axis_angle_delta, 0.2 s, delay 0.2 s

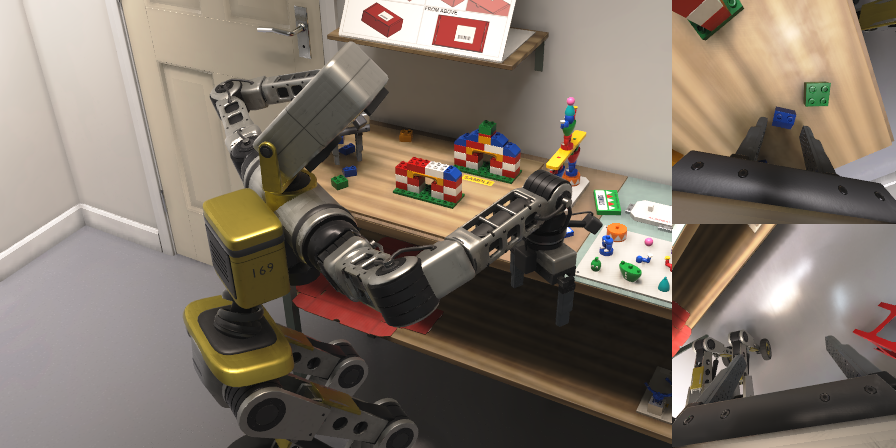R 292 -447 159, 0 0 -100, 0 -100 0, 110. L 327 341 54, 0 0 -100, -97 24 0, 46. Base. Camera -455 -1324 1074, 34 76 -55, 89 -45 -8

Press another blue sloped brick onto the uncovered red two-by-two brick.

right position: 0.0 0.0 0.0
left position: 0.1 0.0 -0.8; rotation: 0.93 0.30 0.23 0.3
base: 0.0 0.0 0.0
